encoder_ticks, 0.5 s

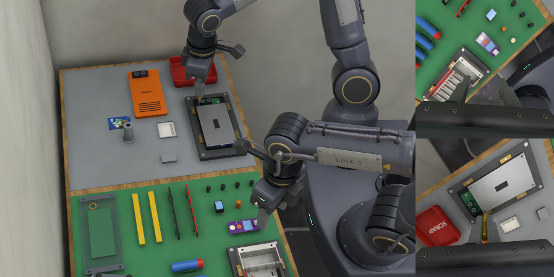R joints 12 19 25 99 -29 71 -140, 438 -210 91, 0 0 -100, 27 96 0, 7. L joints -27 -2 -6 119 -20 72 -14, 311 178 121, 0 0 -100, -68 -73 0, 54. Torso joints 398. Base. Camera 512 827 1069, -7 -67 -74, -100 5 4
2183,2268,2337,3178,1714,2851,458,7,1738,2029,1980,3398,1822,2864,1890,54,398,0,0,2048

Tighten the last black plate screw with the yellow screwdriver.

2103,2262,2233,3180,1746,2828,1071,4,1738,2030,1980,3397,1822,2864,1890,54,398,0,0,2048
